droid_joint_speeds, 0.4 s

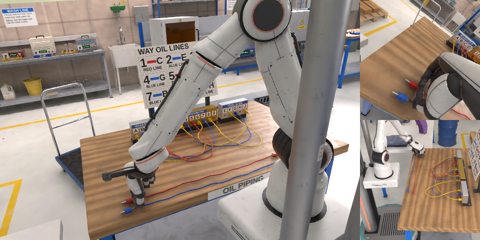R joints -63 15 130 -76 43 113, 374 378 -1, 0 5 -100, 100 -9 0, 0, tips 25 56 152, 27 77 154, 9 62 96, -14 58 85, -30 57 77. Torso joints 530. Base. Camera -306 532 590, 82 -41 -41, -47 -88 -6

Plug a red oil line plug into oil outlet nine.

[0.00, -0.01, 0.00, 0.01, 0.01, -0.02, 1.00, -0.002, 0.001, 0.001, 0.000, -0.001, 0.003, 0.000, 0.001, -0.006, 0.001, 0.004, -0.006, -0.001, 0.002, -0.005, 0.000, 0.000, 0.000, 0.000]
